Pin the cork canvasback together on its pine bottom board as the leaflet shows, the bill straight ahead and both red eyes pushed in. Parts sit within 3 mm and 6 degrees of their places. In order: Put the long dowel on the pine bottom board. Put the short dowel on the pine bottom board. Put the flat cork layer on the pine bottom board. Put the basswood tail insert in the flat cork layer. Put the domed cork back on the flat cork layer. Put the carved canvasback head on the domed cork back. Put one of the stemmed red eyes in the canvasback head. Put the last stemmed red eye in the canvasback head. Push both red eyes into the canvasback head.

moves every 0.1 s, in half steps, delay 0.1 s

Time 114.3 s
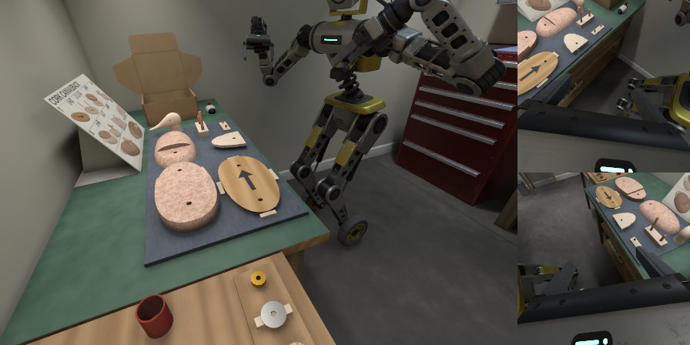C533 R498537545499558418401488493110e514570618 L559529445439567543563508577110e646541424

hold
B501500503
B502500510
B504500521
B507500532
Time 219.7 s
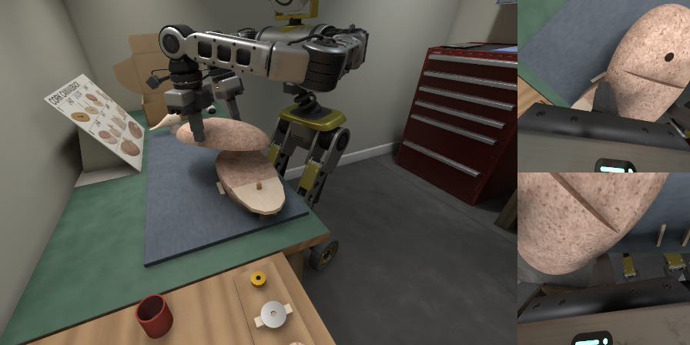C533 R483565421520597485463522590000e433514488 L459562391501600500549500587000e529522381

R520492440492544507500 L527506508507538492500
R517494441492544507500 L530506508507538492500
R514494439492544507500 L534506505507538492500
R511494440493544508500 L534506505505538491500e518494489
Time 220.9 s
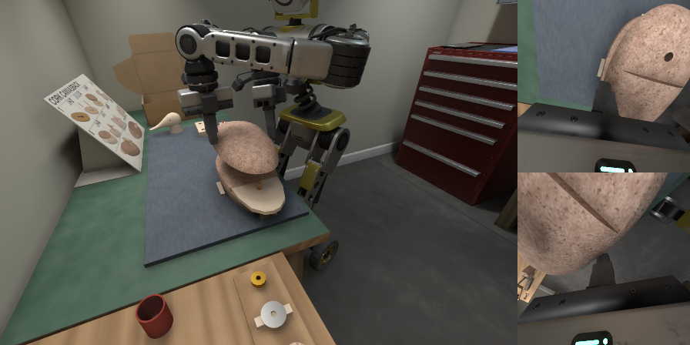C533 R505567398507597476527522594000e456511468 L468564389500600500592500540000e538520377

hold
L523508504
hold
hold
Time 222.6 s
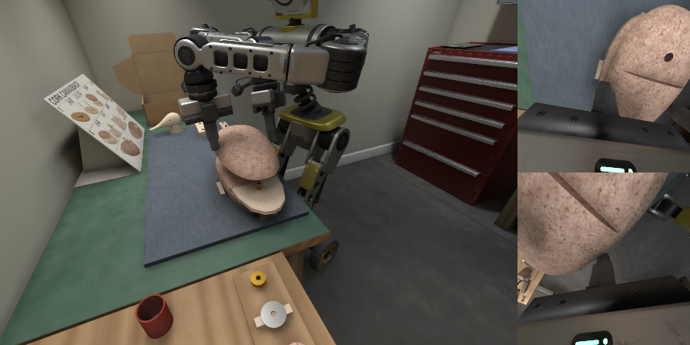C533 R505570398511597478527519594000e456513468 L468568389504600502592496540000e537522378

R464506491 L523516504
R464502491 L523514504
R464500491
hold
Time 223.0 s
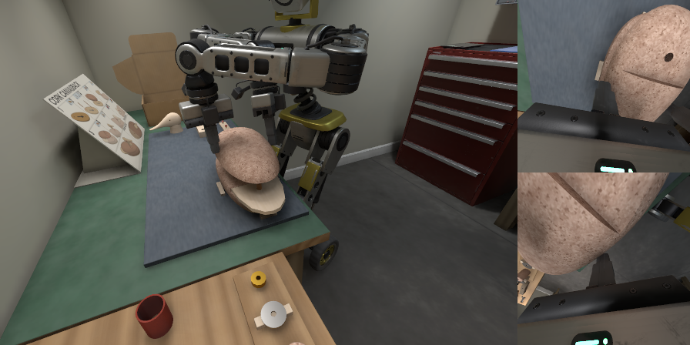C533 R505571398511597478527519594000e456514468 L468569389504600502592496540000e537523378

hold
hold
R462502490 L521512503
R462510490496506511500 L521520503
R462520490 L523528504501500489500
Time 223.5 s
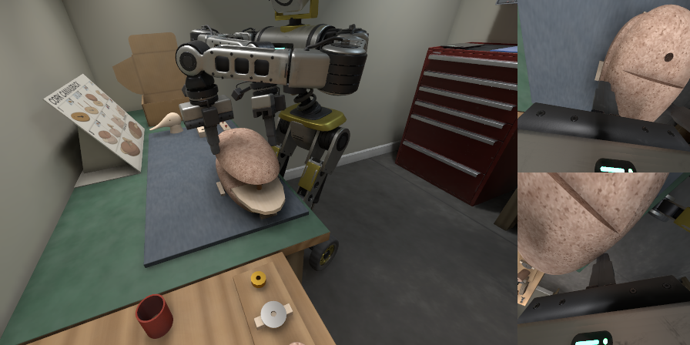C533 R505572398511597477527519594000e456515468 L468571389504600502592496540000e537523378

R462526490 L523534504
R462524490 L523534504
R462520490 L523532504
R462516490 L523526504
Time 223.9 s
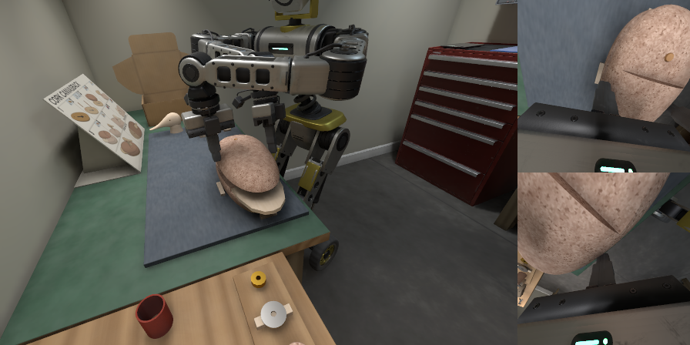C533 R505578398511597477526519594000e455518468 L468576389503600502592496540000e537526378

R462514490 L523524504
R462514490 L523526504
R461518492498506512500 L523528504
R461516492 L523526504
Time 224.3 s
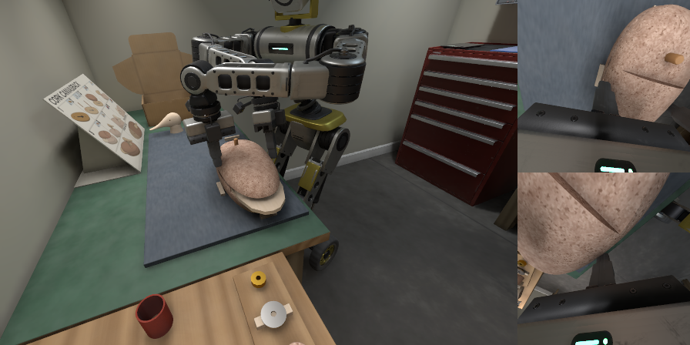C533 R505582398510597477526519595000e456520467 L468580389503600502592496540000e537528378

R462510490 L523520504
R462504490 L523514504
hold
hold
R472502493498506508500 L517510503501500489500
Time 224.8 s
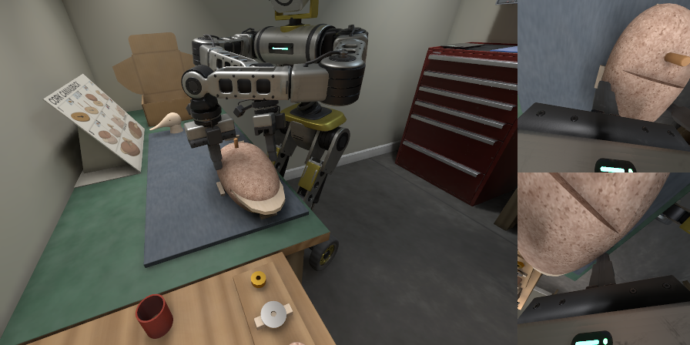C533 R505583398510597477526520595000e456520467 L468581389503600502592496540000e538528378

R482500495499506506500 L510508503501500494500
R493500496499504502500 L503504502501498498500
R503498499500502500500 L497502501
R509498500 L491500500500500500500
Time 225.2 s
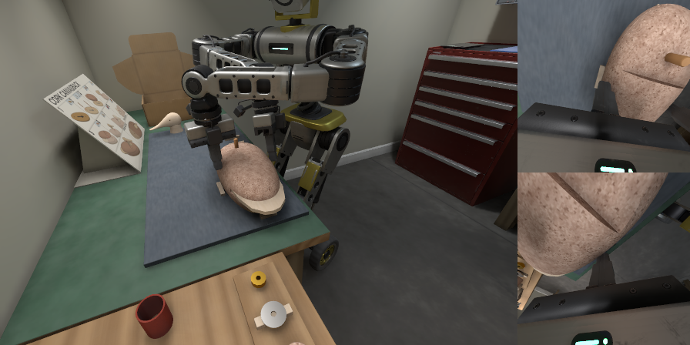C533 R505583398511597477527519594000e456520467 L467582389503600502591496541000e537528378

R515494502 L487498499
R512484502 L492494498
R506472501 L498490499
R506452501500498500500 L498484499
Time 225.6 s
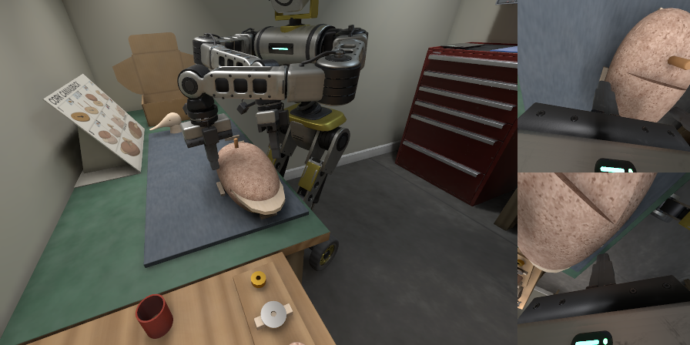C533 R507580398510597477527520594000e457518467 L466580388503600502591497540000e536528378

R504438505500496500540 L497478501
R495446513500488500540 L496470500
R482462520499480502540 L496464500
R470480529498468503535 L497458498500498500500
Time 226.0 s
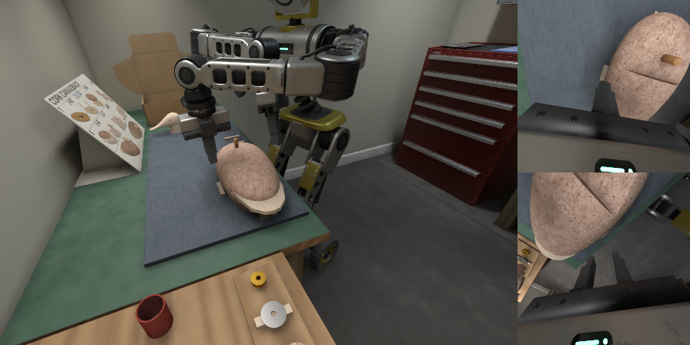C533 R506568401511597477519520596040e454513469 L465574388503600502591497540000e535525379

R458494538499458506500 L497456496500496500540
R449502547498448508500 L503462495499492502540
R443504553498442508500 L508468493498488503540
R439502555498440508500 L512474491496484503540
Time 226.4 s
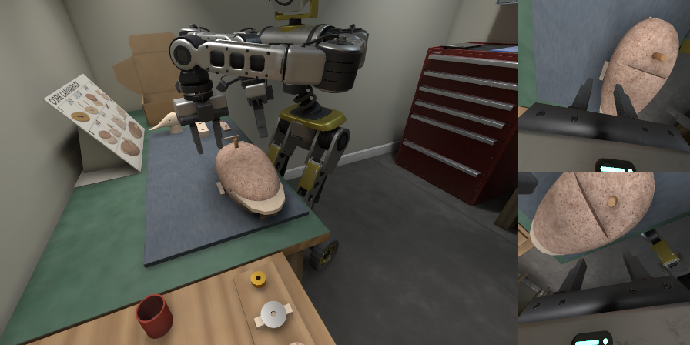C533 R495568411514597480480522595067e442513478 L466566387501600501589498546050e536521378

R438502557498440508500 L516478488496482503530
R438502557498438508500 L519480486497480505500
R438502557496438507500 L521480487497476505500
R436502556496438507500 L525478484495472504500
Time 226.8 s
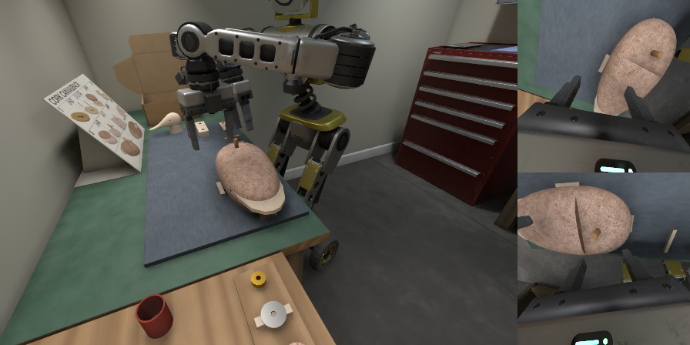C533 R481568423517597485438523575067e431515491 L470561384498600498580503559080e541519376

R436504556497438505500 L528476483495472504500
R439504555495438504500 L529476482496470507500
R438502557494438503500 L529476482496468507500
R436502556494438503500 L529474482494470506500
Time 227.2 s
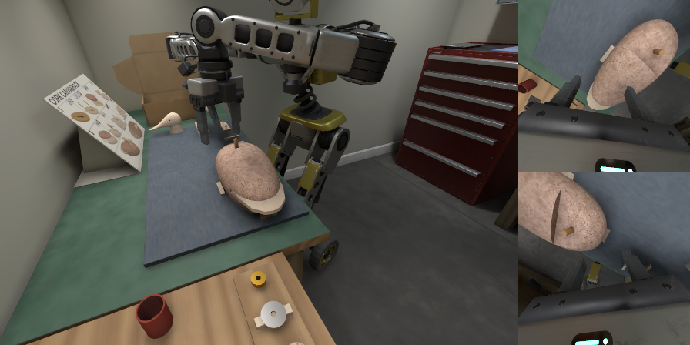C533 R467569436520597489410522538067e423518506 L476555381494600494564508576080e549517374

R436502556495438502500 L529474482496470507500
R438502557495438502500 L530474480496468507500
R438502557494438503500 L531474481496468507500
R438502557492438502500 L529474482498470508500
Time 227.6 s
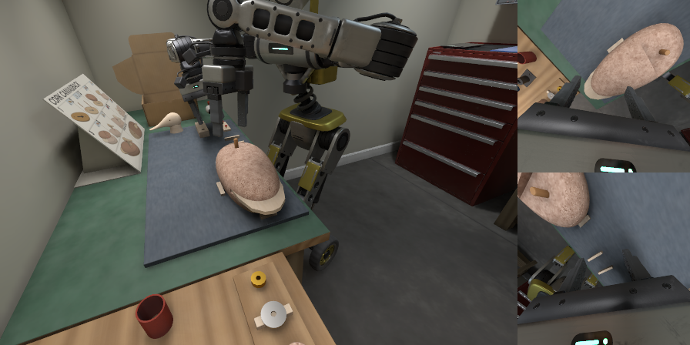C533 R453569448522597494403522491067e419521520 L483549376491599488543514589080e556515373

R437502554491438500500e493502558 L529474482498470508500
R437502554492438498500 L529474482497470510500
R436502556492438498500 L530476480497470510500
R438502557490436497500 L530476480500470509500
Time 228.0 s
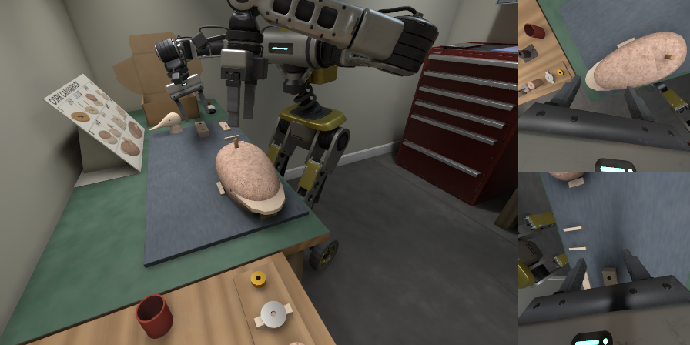C533 R439569460525597499418521446067e418522533 L489544372487598484520519596080e564514373

R438502557490438497500 L529474482499470511500
R438502557490438497500 L529472482499470511500
R436502556489438496500 L529474482499470511500
R436502556489438496500 L528476483500472509500
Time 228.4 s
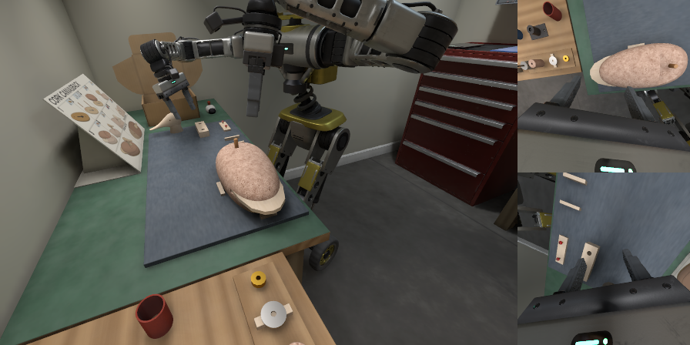C533 R424570473528596503453517413067e419523542 L496538368483596479496520598080e571513373

R438502557490438494500 L525478484498474508500
R439502555488440493500 L522480485498478508500
R437502554488440493500 L521484487499480506500
R440500554488442493500 L518486489499482506500
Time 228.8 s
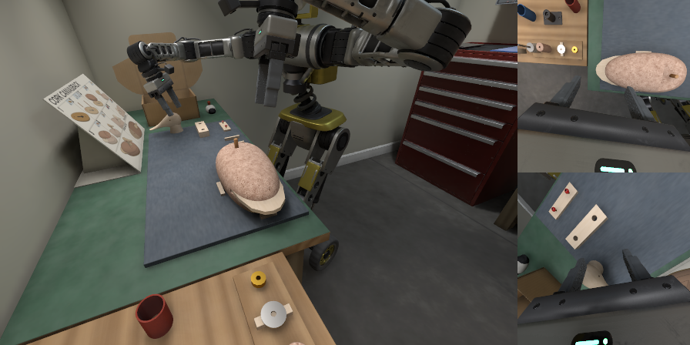C533 R410570485530595508497509400067e420524548 L501533365481595475477521595080e576513374

R445502549488446493500 L515486490499486506500
R453502543491454495500e500490504 L511490492500490504500
R463502534493464496500e501494503 L507492495501492503500
R477500521497476498500e500500500 L505496496501494503500
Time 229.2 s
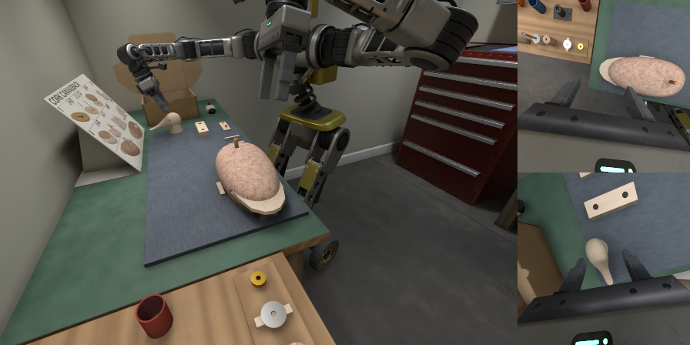C533 R400570495532594512532501405067e420523549 L504531364480594473468520593080e579512374

R486500513498486499500e500498500 L504498497499496502500
R493500505500492500500 L503500499500498500500
hold
R500500500500500500500
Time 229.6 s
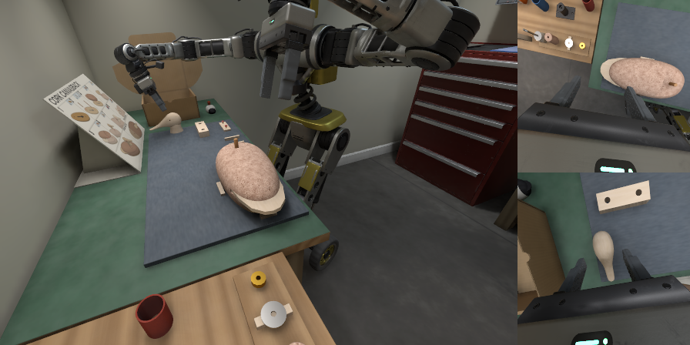C533 R398570496531594513539500408067e420523549 L504531363480594472466520592080e579513374

L500500500
R500502500
R503508499
R506516501
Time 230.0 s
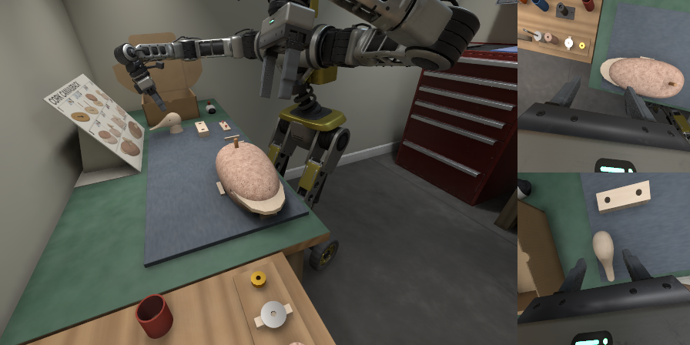C533 R398571496532594513538500408067e420524549 L504531363480594472466520592080e579513374

R510530506
R515542506
R517544507
R515542506
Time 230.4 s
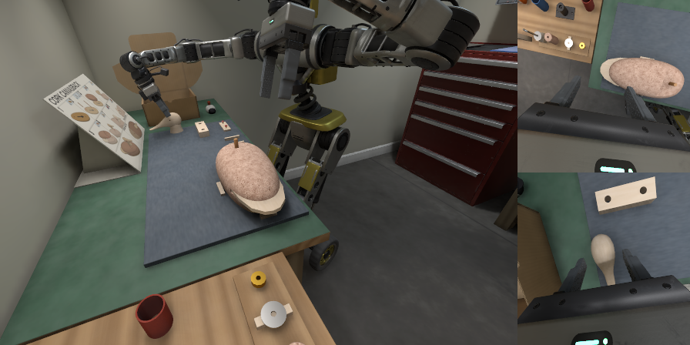C533 R401579498531594513538500408067e421526552 L504531363480594472466520592080e579513374

R513538505
R511534504
R508526502
R505520503
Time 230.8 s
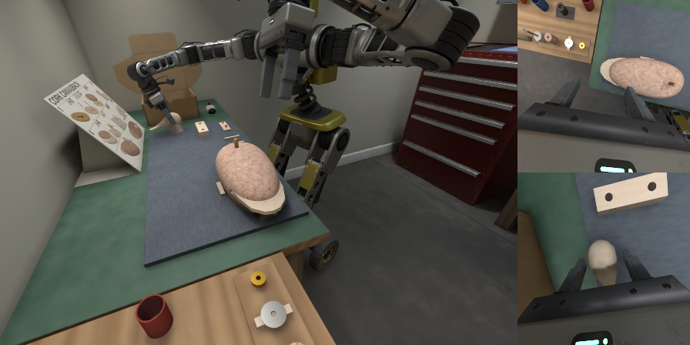C533 R403587498532594513538500408067e422529554 L504531363480594472466520592080e579513374

R503510502
hold
hold
R500500500500500500495
hold
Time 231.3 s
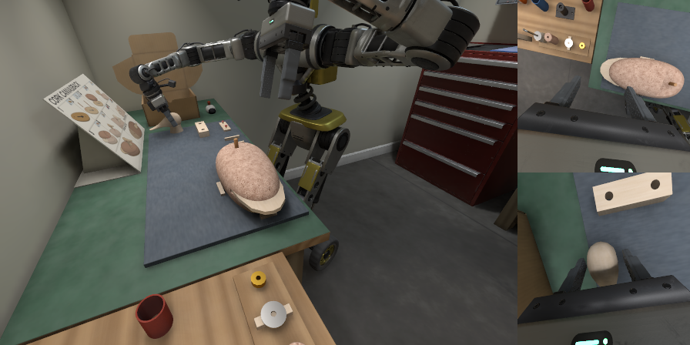C533 R404588499531594513538500408067e422529554 L504531363480594472466520592080e579513374

R500500500500500500495
hold
R500500500500500500495
hold
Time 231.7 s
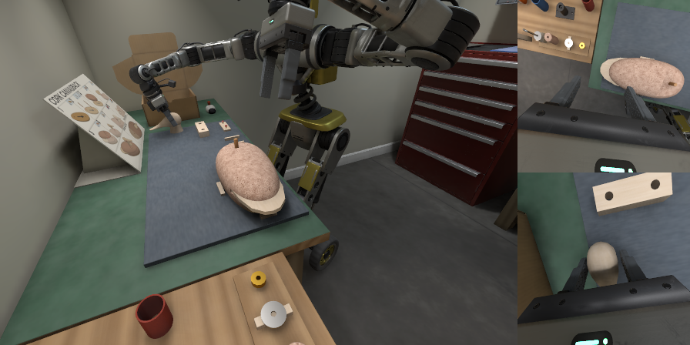C533 R404588499531594513538500408052e422529554 L504531363480594472466520592080e579513374

R500500500500500500495
hold
R500500500500500500495
hold
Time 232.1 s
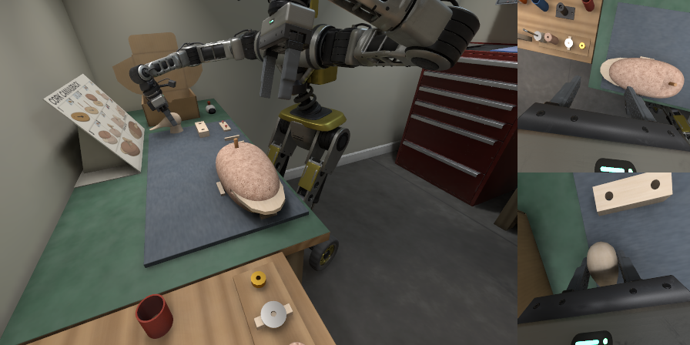C533 R404588499531594513538500408044e422529554 L504531363480594472466520592080e579513374

R500500500500500500495
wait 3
R500486500
R501472498
R508462491499506502500
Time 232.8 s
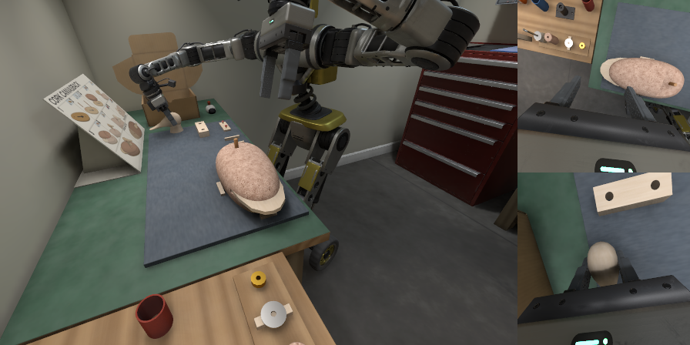C533 R404586499531594513538500408044e422528554 L504531363480594472466520592080e579513374

R519460479499512502500
R536468456499522502500
R552476435501532503500
R564478423500540504500
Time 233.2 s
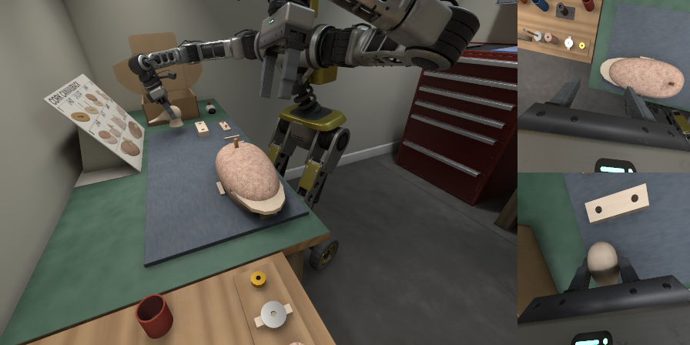C533 R410579492531595509526500403044e421527552 L504531363480594472466520592080e579513374

R568476419500542504500e492492470
R568476419500544504500e491490467
R568476416500544504500e489492457 Le502496501
R569478417500544504500e491494447
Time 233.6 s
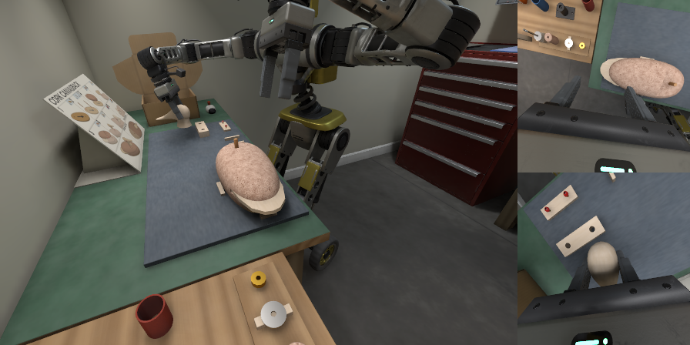C533 R425574474528596499494501400044e419525544 L504531363480594472466520592080e579512375

R569476417498544503500e493490448
R568478419498544503500
R567476418499544502500
R568476416498544499500
